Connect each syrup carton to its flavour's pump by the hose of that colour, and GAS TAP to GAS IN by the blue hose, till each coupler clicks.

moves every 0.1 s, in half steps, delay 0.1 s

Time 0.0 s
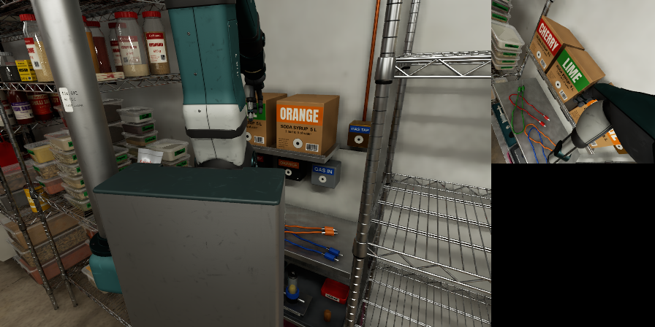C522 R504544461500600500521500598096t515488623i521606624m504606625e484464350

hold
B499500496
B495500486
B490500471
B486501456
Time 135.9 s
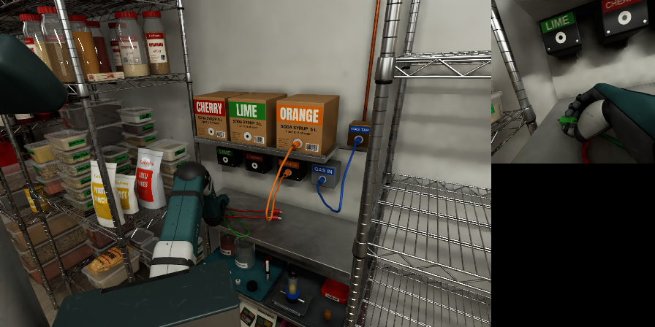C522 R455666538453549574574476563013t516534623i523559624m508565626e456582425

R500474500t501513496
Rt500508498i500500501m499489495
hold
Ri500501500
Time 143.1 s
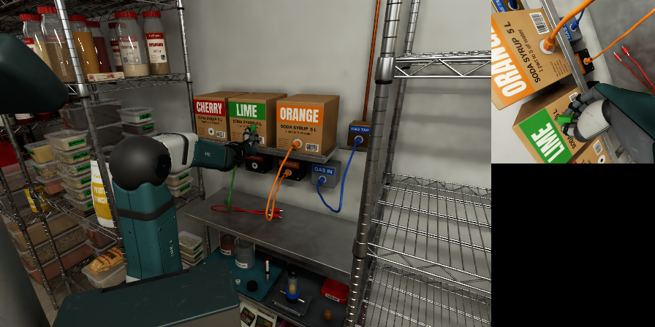C522 R503561489513447584541580545014t516533624i525562626m506562625e451542354

R515408498502504504500t503518494
R512408500
R511408502
R509408508
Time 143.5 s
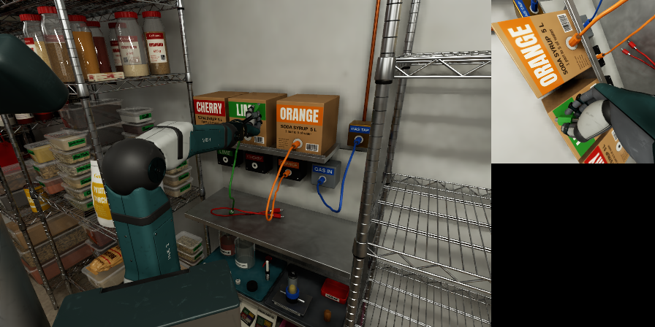C522 R505545488515446583540580545014t516533624i525562626m506562625e450542351

R507408511
R505412515497500501500
R502414515496500502500
R501426517496500502500
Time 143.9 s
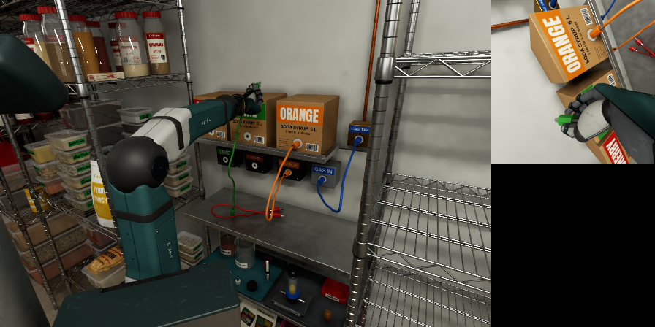C522 R506526491515447584540581544014t516533624i525562626m506562625e451542353

R501442514496500502500
R500468507497500501500
hold
R500498500
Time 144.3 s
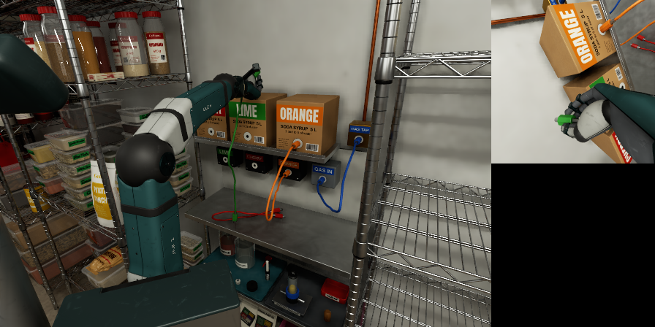C522 R506517493516449585539582542014t516533624i525562626m506562625e453542358

hold
hold
hold
hold
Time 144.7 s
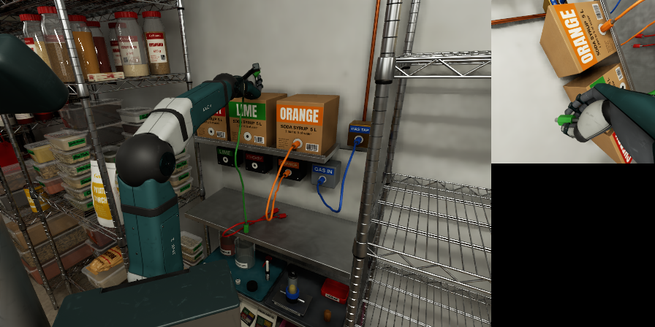C522 R506517493515449585539582542014t516533624i525562626m506562625e453542358

hold
hold
hold
hold
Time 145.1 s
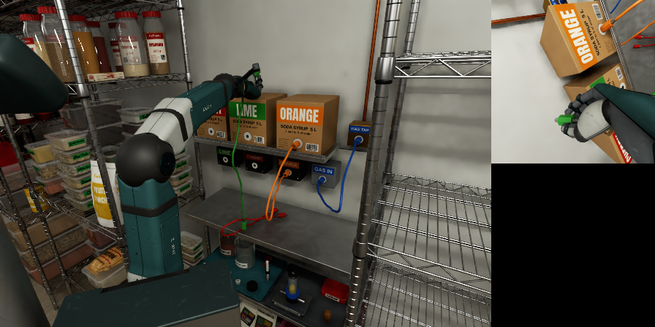C522 R506517493515449585539582542014t516533624i525562626m506562625e453542358

Rt504518494i497488496
hold
R496498491494500503500
R492494474483500506500
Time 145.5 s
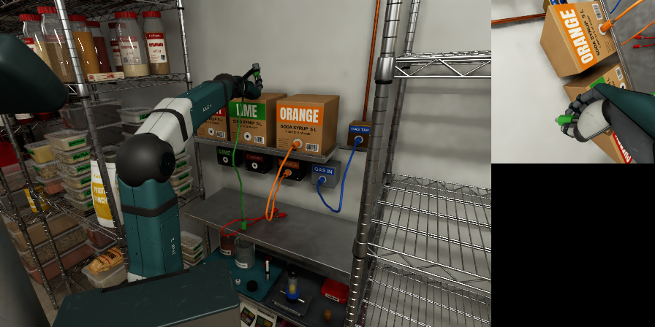C522 R506517493516451585538583541014t516533624i524563626m506561625e453542358

R486490457473500510500
R483488446470500512500
R482498445466500515500
R480512447467500513500
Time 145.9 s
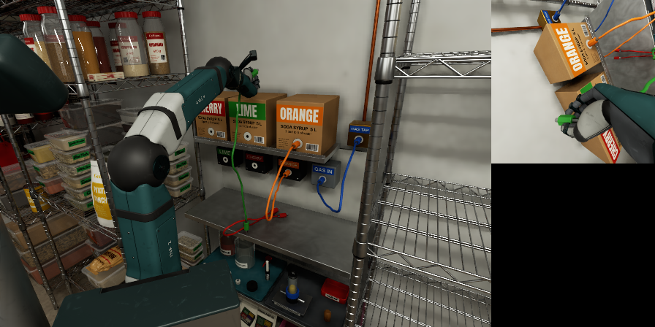C522 R504516484519467592533591526014t517533624i524563626m505561625e452542354

R484534453470500512500
R486554461473500510500
R491568476479500508500
R493576491487500506500
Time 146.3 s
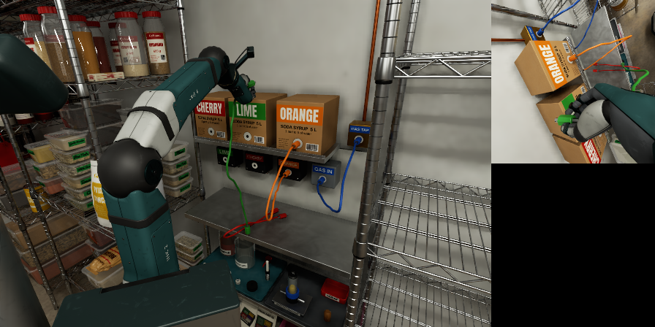C522 R500527475521489597525597506014t517533624i524563626m505561625e449542348

R495578501491498504500
R496578507494498503500
R497580510495498501500
R496580511495498501500
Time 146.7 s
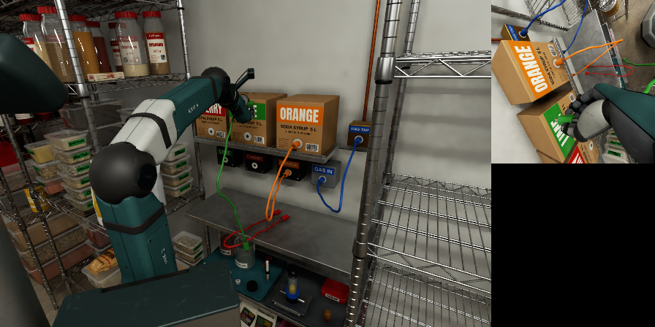C522 R499541476520493598523597502014t517533624i524563626m505561625e448543346

R490576517495496501500
R480570525495494501500
R475566534496492502500t502517494i498487495
R470564538496492502500
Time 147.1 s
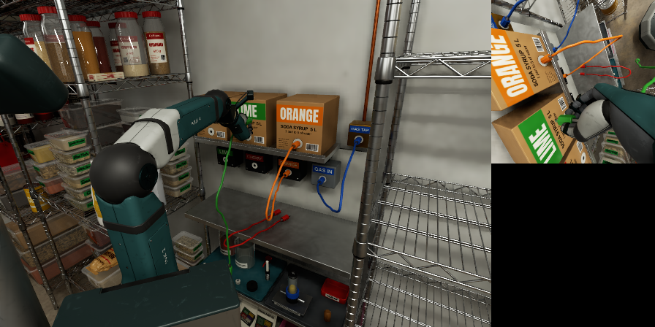C522 R497556480517497598523597500014t517533624i524563626m505561625e449543346

R468562542497492501500
R469560544497490501500
R477556547497492501500
R488548551
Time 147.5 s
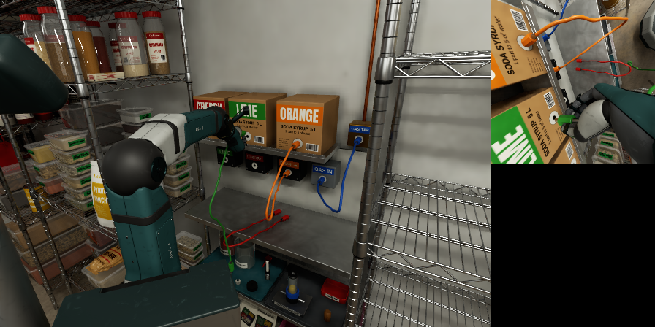C522 R491569489511498599522598499014t516533624i524562625m505561625e451542351

R500536551
R510522546
R512510530
hold
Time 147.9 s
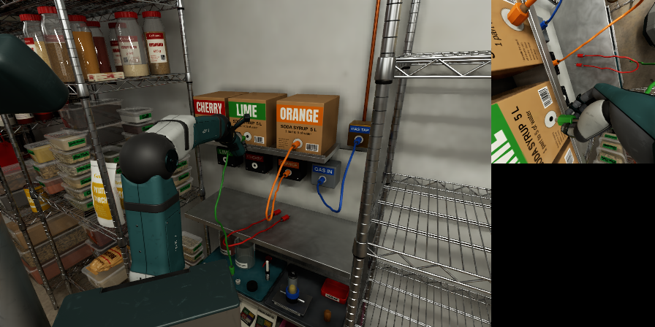C522 R492576499510499599522598499014t516533624i524562625m505561625e453543361

R502500501
hold
hold
hold
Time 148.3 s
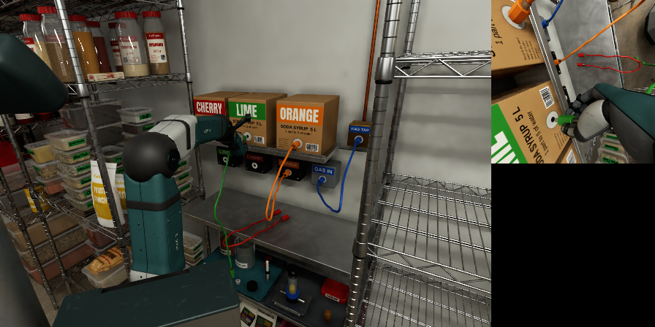C522 R492576499510499599522598499014t516533624i524562625m505561625e454543363

hold
hold
hold
hold
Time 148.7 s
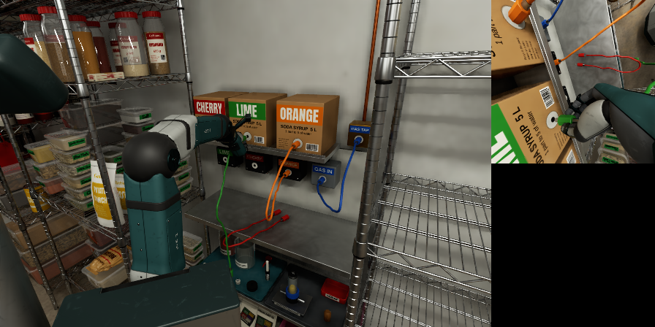C522 R492576499510499599522598499014t516533624i524562625m505561625e454543363

hold
hold
hold
hold
